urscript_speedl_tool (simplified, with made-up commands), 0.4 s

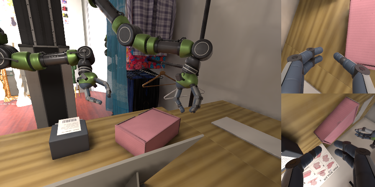R -156 220 571, 70 55 -44, 71 -59 38, 29, tips 0 -24 146, 12 22 146, -12 23 146. L 196 225 499, 2 88 -48, -69 36 63, 25, tips 0 22 145, 12 -20 146, -12 -20 146. Base. Camera 1174, 1 32 95, 100 -4 0

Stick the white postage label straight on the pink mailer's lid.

right: speedl(in_tool([0.006, -0.091, -0.060, 0.19, -0.37, 0.73]), a=5)
right: rq_move(195)
right: set_thumb([0.000, 0.000, 0.000])
right: set_index([0.000, 0.000, 0.000])
right: set_middle([0.000, 0.000, 0.000])
left: speedl(in_tool([-0.011, 0.029, -0.009, -0.12, -0.13, -1.07]), a=5)
left: rq_move(205)
left: set_thumb([0.000, 0.000, 0.000])
left: set_index([0.000, 0.000, 0.000])
left: set_middle([0.000, 0.000, 0.000])
set_base([0.000, 0.000, 0.000])
